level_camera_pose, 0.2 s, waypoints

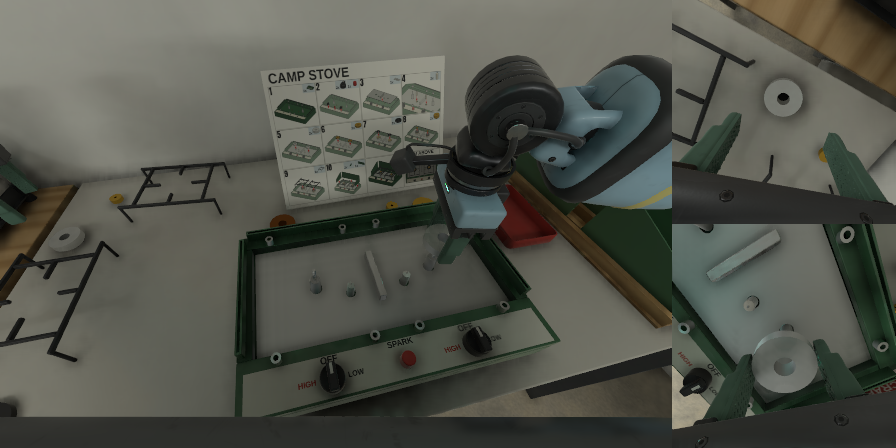R 166 321 246, 1 100 2, 4 -2 100, 57. L -588 334 346, 1 100 1, -45 -1 89, 82. Base. Head 0 49. Camera 1320, 0 76 65, 100 0 0
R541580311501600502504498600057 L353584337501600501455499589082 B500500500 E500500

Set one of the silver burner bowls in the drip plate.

R542581312501600502504498600047 L353588336 E501500
